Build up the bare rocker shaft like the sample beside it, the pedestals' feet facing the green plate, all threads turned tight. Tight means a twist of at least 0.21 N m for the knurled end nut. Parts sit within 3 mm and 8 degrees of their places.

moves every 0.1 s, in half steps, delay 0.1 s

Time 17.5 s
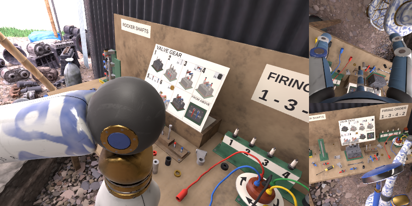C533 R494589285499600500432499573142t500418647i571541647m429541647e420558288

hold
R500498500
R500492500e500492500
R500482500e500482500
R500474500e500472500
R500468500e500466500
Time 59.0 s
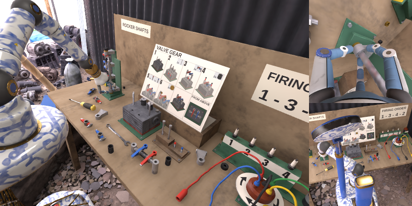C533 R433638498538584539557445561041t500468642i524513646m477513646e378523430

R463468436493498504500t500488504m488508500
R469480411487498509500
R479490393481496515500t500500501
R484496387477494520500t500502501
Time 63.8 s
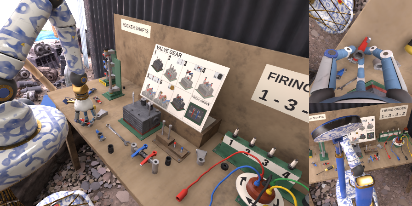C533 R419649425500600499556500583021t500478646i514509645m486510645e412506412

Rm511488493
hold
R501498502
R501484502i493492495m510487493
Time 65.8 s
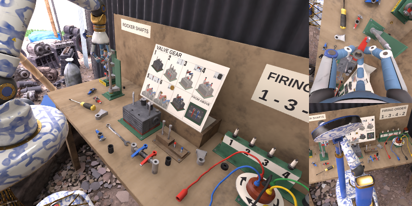C533 R432580487500600499572501570021t500477647i514508645m485508645e403506415

R515502571
R509514540
R504512514i498492498m508487494
R501506502
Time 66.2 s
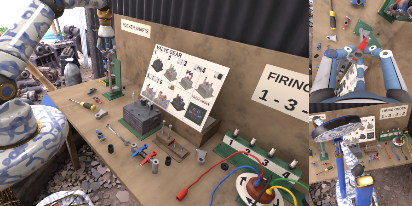C533 R434580500500600499573501569021t500477647i514508645m485508645e406516424

hold
hold
R500498500
hold
hold
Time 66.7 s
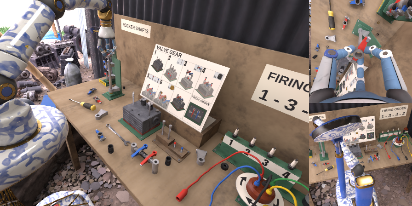C533 R434580500500600500573500569022t500477647i514508645m485508645e406516424

R502508503497504502500
R506518506493506504500
R506526506495506503500
R504528502
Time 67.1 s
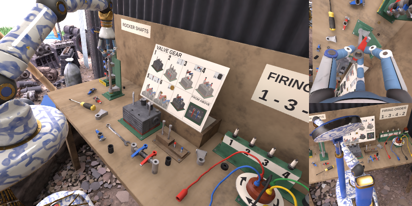C533 R435583501498600497575504567022t500477647i514508645m485508645e408521427

R499526498
R500528500t499517492i498492497
R500530500
R500530500
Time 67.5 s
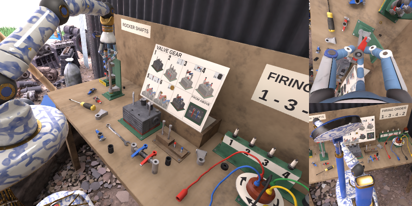C533 R435589501498600497575504566022t500477647i514507645m485508645e408522427

R500518500
hold
hold
hold
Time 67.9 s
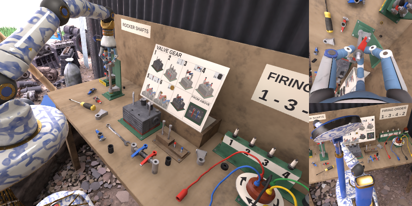C533 R435593501498600497575504566022t500477647i514507645m485508645e408522427

Rt500493500i498492498m505492497
Rt500494499
R499500498
Rt500495499
Rt500492500i496496497
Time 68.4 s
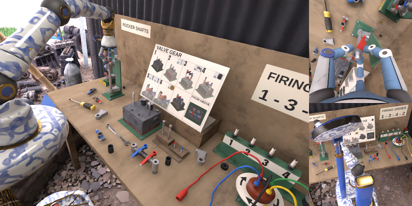C533 R436593501498600497575504566024t500471646i516504645m486506645e408522427

Rt500490501
Rt500489501i495496497
hold
hold
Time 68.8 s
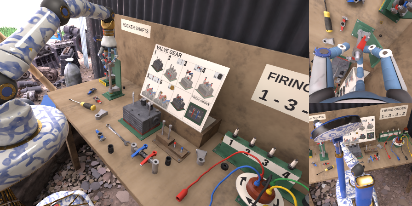C533 R436593501498600497575504566032t500459647i515505645m486506645e408522427

hold
hold
R495510496507500493500
R494524494518500484500
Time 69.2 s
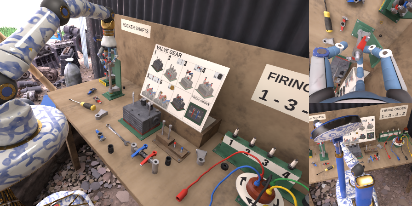C533 R436594501500600499575501566033t500456647i515505644m486505645e407520426

R491534494528500473500
R491542494532500468500
R490544492535500466500
R490546492535500466500
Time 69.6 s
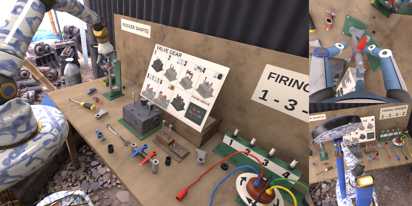C533 R435602501521596520572471563033t500456647i514505644m486505645e397508419

R490552492530500469500
R491560494524498475500
R492572495515498486500
R493582497
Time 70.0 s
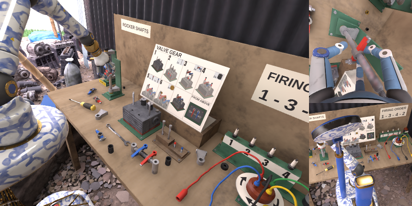C533 R435615501537586536565448556034t500456647i514505645m486506646e385510421

R495588496
R496586498
R496572498
R496552498
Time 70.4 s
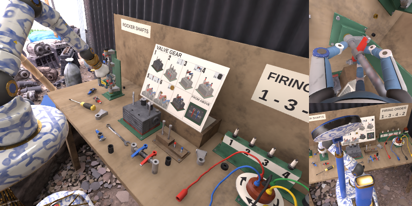C533 R435631501538585537564447556034t500456647i515505645m486506646e383520429

R496538498
R496528498
R496518498
R496510498
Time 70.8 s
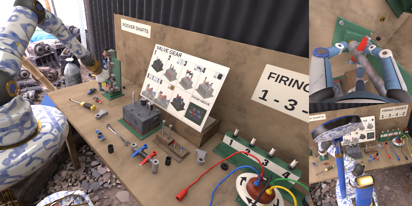C533 R435637501538585537564447556034t500456647i515505645m486506646e383524431

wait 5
Rt500498500i498497499m502497499
Rt500501500i499500500m501500500
Rt500499500i501500500m499500500
R497500499t500498500i502500500m498500500
R497482499t500497500i502500499m498500499
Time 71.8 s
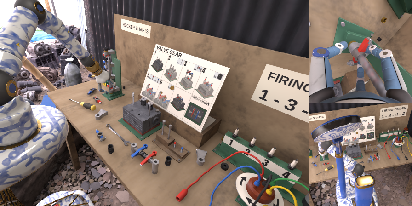C533 R435638501537585537564448556037t500455647i516507646m485509646e383524431

R494462494t500497500i503500499m497500499
R479452478t500493500i512507500m488506499
R466454458t500495500i517511501m483510500
R472464430497500502500t500498500i515511502m483511501
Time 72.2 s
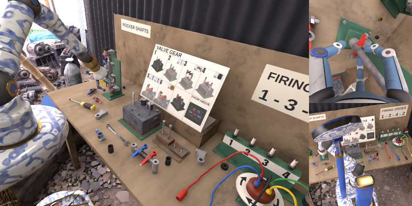C533 R431629496537585537564448556056t500449647i526512646m475513646e380516426

R491478404492500505500t500502500m490507501
R514490384489500509500t500504500i504504501
R524498375486498511500t500504500i502502500
R528504370484498512500t500505500
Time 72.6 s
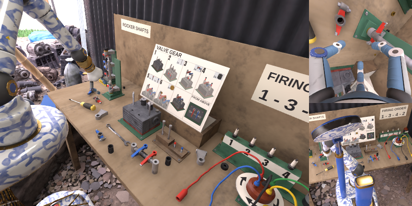C533 R431626473532589532566455560069t500452647i534519647m465520647e385504415

R533506370483498514500t500505500
R536508370482496516500t500505500
R538508371482496516500t500504500
R538508371482496516500
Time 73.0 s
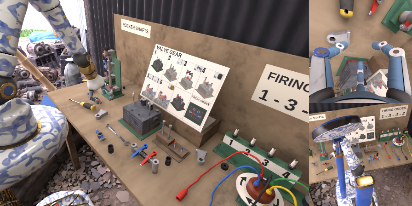C533 R438628446522595522569469566066t500458647i535520647m465520647e402496403

R538510371482496516500
R541512371482498516500
R541512371484498515500
R539512373484496515500
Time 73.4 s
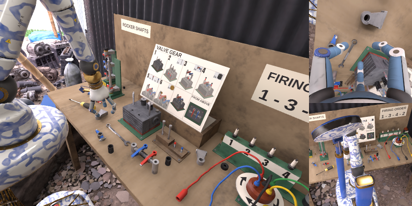C533 R446630419511599511569485570065t500459647i535520647m465520647e419493387

R540512374485496514500
R545514374487498513500
R547514377488500510500
R542514392492500505500
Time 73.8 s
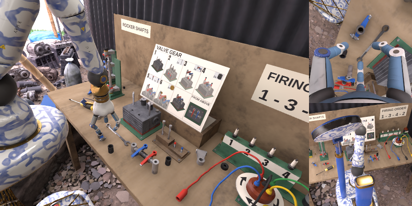C533 R455633393501600502568498573065t500459647i535520647m465520647e431495371

R536514415495500503500
R529512448
R518508476
R510502494
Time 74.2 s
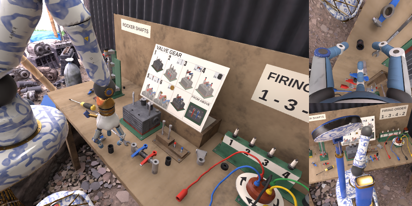C533 R460635381499600501568500573065t500459647i535520647m465520647e436497364

hold
R500500500
hold
hold
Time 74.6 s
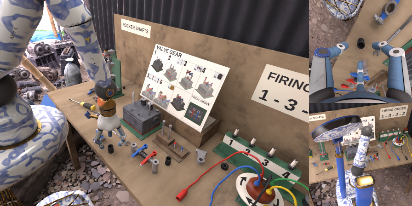C533 R461635381500600500568500573065t500459647i535520647m465520647e436497365

hold
R495516503t500506500i495497500m505497500
R492534505t500512500i490495500m510495500
R492544505t500503499i496498499m504498499
R497540502t500508498i490495497m510495497
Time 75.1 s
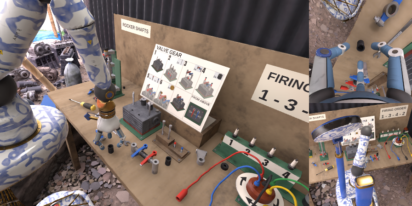C533 R460640381499600500568500573051t500467647i529517647m471517647e440501368

R499528498t500504500i497498500m503498500
R500518500t500503500i497498500m503498500
Rt500507498i492495498m508495498
Rt500501500i500500501m500500501
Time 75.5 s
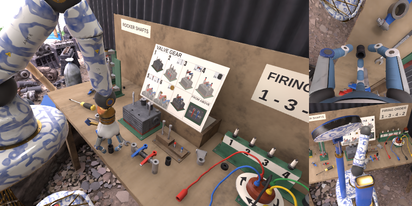C533 R459646381499600500568500573042t500471646i525514646m475514646e443504371

Rt500505499i495497499m505497499
Rt500497502i504502502m496502502
Rt500500501i500500501m500500501
Rt500503501i498499501m502499501
hold
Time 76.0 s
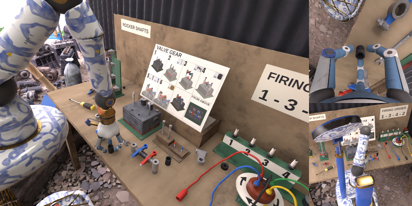C533 R459646381500600500568500573037t500473646i523513646m477513646e443504371

Rt500505500i496498500m504498500
Rt500505500i496498500m504498500
Rt500505500i496498500m504498500
Rt500505500i496498500m504498500
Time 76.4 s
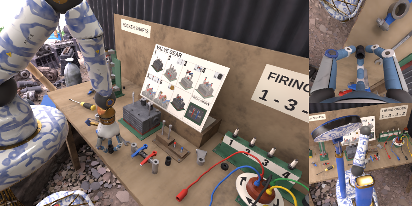C533 R459646381500600500568500573026t500480647i518511647m482510647e443504371

Rt500505500i496497500m504497500
Rt500501499i499499499m501499499
Rt500505497i493496496m507495496
Rt500510495i486492492m514492492
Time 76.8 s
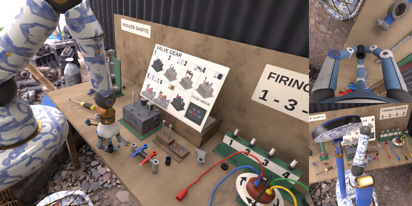C533 R459646381500600500568500573021t500482646i516509646m484509647e443504371

Rt500513494i484491491m517491491
Rm516491491
hold
hold
R500484500
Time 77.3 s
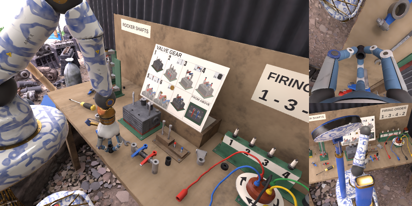C533 R459646381500600500568500573019t500483646i515509646m485509646e443504371

R499464506
R493438530
R487422561
R482418583
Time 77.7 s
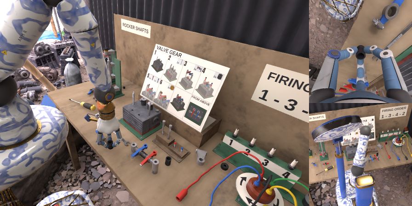C533 R459636386500600500568500573019t500483646i515509646m485509646e433496369

R481420596
R479424601
R477426605501502502500
R477430608
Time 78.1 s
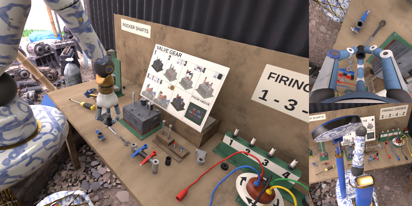C533 R454620405500600499568500573019t500483646i515509646m485509646e421490373

R479432608
R479434608
R478434609
R477436608
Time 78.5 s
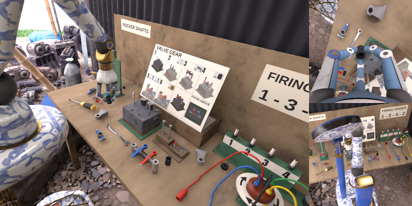C533 R450605428500600499569501572019t500483646i515509646m485509646e416489378

R477438608503502501500
R478440609
R479440611
R477444612e519528552
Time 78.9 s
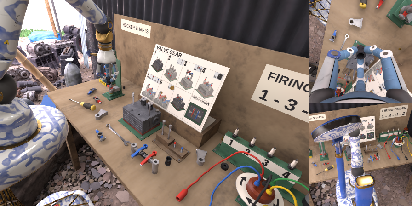C533 R445592451500600500570500572019t500483646i515509646m485509646e416492387

R477446612
R479446611500502500500
R475448613
R475456616
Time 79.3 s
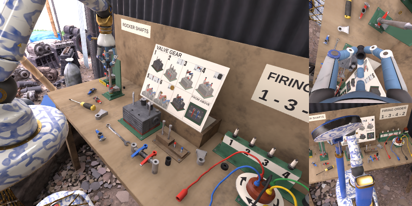C533 R440580475500600499570501571019t500483646i515509646m485509646e419500401

R476464615
R482488597
R485510574
R494516539
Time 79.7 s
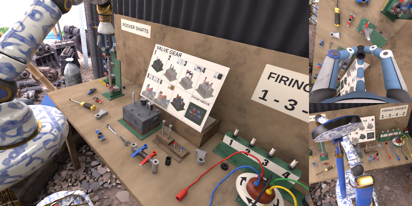C533 R435575497499600499570501571019t500483646i515509646m485509646e417516419

R500512514
R501506502
hold
hold
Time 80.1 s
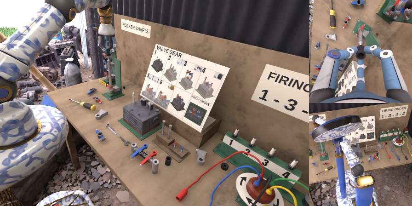C533 R434577500500600500570501571019t500483646i515509646m485509646e417518421

hold
hold
R499510498501500502500
R499522498499500503500
R499528498
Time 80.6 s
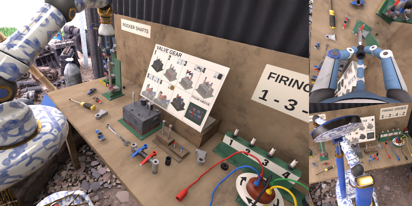C533 R434578500499600500570501571019t500483646i515509646m485509646e417518421

R500530500
R502528499
R502530499
R500536500
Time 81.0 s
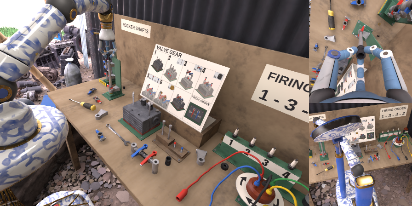C533 R434585500499600499570501571019t500483646i515509646m485509646e418519421

R500538500
R500526500
hold
hold
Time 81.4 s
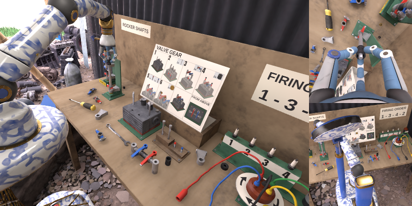C533 R434591500498600499570501571019t500483646i515509646m485509646e419519421

hold
R499514498511502491500
R498530497520502480500
R497542495530500469500
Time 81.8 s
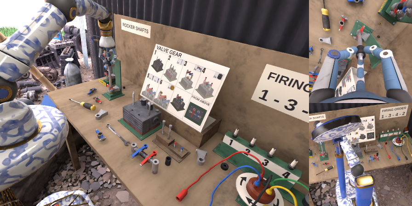C533 R434594500505600506571492570019t500483646i515509646m485509646e417514418

R495552496536500463500
R497556495539500461500
R495558496537500465500
R495570496525498477500
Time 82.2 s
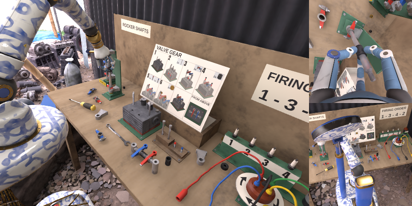C533 R434606499531590531564456563020t500482646i516509646m485509646e405504413

R497584499514498489500e457524537
R498586501
R499574503
R501556502
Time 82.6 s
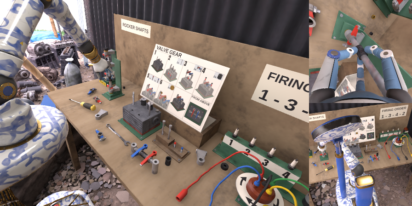C533 R433623499535586536561450561020t500483645i516510647m484508646e399510421

R501538502
R501522502t500511495m517493491
R502510503
R502504503
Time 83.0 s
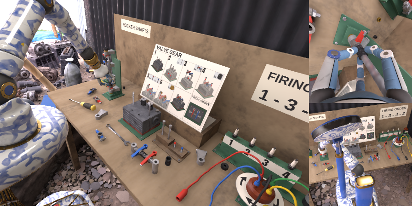C533 R433628499535586536561450561020t500484645i517510647m484509646e397514424

hold
hold
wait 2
R499504503
R500508504i483489490m517494491
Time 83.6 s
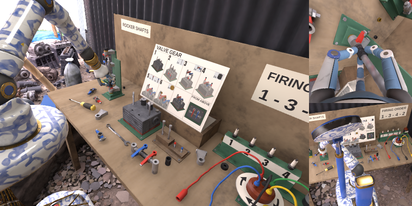C533 R433629499535586536561450561020t500484645i517510647m484509646e396514424

hold
hold
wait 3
Rt500505498i491495496m509497496
Rt500501500i499500500m501500500
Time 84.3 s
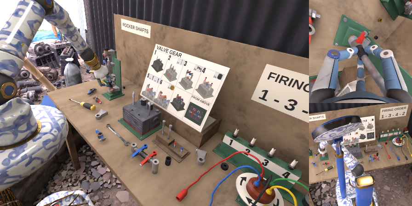C533 R433629499535586536561450561020t500484645i517510647m484509646e396514424

Rt500499500i501500500m499500500
R501498502t500498500i501500500m499501500
R501480502t500498499i502501499m499501499
R496462498t500498499i502501499m498501499
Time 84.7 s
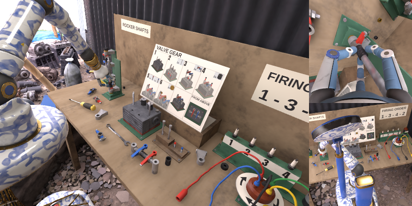C533 R434628499535586537561449561025t500480646i519511647m482510647e396513424

R480452480t500491500i507504499m492505499
R465456456t500485501i511506500m488507500
R474476422t500486501i511506500m489507500
R493498393t500492501m493504501
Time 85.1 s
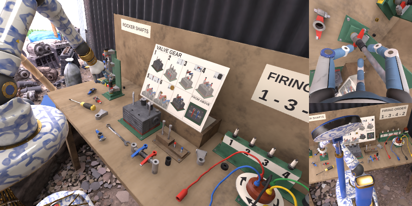C533 R429620490535586537561449561049t500467646i528516646m472516646e391504416

R508512376497502502500i503502500
R517518370493502507500
R524522371484504515500m499500500
R527524371478506521500
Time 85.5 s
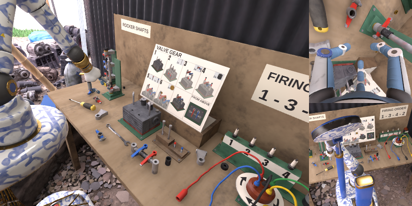C533 R431623464531590532564455562055t500464647i531518646m469518647e386498409

R528520380476504522500e642470428
R521518389477504524500e625484429
R521520389476504525500
R526524381474506526500
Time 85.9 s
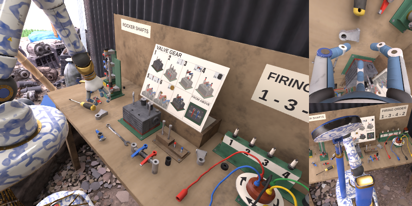C533 R436627439517597516572477566056t500464647i531518646m469518647e412494395

R527528376474506526500
R526530374477504524500
R523532388485502517500
R519532404492502510500
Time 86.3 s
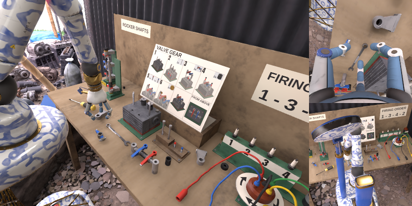C533 R441633413501600502576498565056t500464647i531518646m469518647e428496382

R511528436
R506520465
R504512488
hold
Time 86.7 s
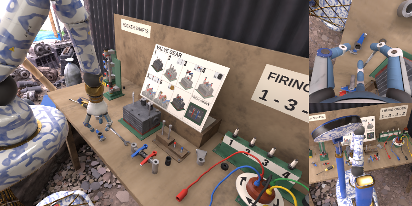C533 R443638404499600500576500565056t500464647i531518646m469518647e432498381

hold
hold
hold
R501518497
R501536494t500504499i495497499m505497499
